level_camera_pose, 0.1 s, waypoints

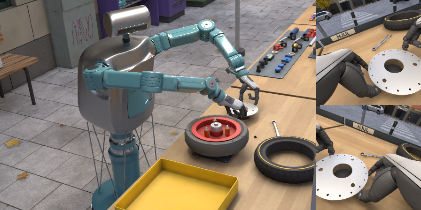R 298 977 1829, 22 91 35, 85 0 -52, 32, tips 15 14 125, 15 79 125, 6 44 74. L 370 978 1947, -22 90 -37, -85 0 52, 32, tips 15 -15 124, 15 -80 125, 7 -44 75. Base. Camera 1020, -3 44 90, 100 8 0
R575744707522591535585500448032t500500500i500500500m500500500 L592744737478590463415500552032t500500500i500500500m500500500 B500500500

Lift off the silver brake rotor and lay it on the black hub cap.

R575744708522591536585500447030t503502499i500499500 L592745736478591464415500553031t502499501i501502500
